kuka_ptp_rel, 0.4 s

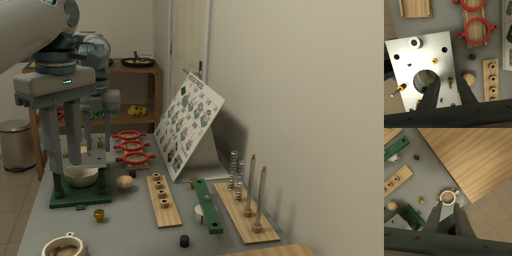R joints 101 64 -78 124 -74 105 -72, 462 -342 1046, 0 0 -100, -71 -70 0, 31. L joints 91 18 -88 110 92 -92 2, 513 -1 923, -1 0 -100, 100 0 -1, 40. Torso joints 647. Base. Camera 536 -932 1326, 25 90 -35, 97 -25 4

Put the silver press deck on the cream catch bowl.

L: PTP_REL {A1 -0.80, A2 0.03, A3 -0.52, A4 -0.28, A5 -0.97, A6 0.47, A7 -0.36}
L: GRIP(27.8)
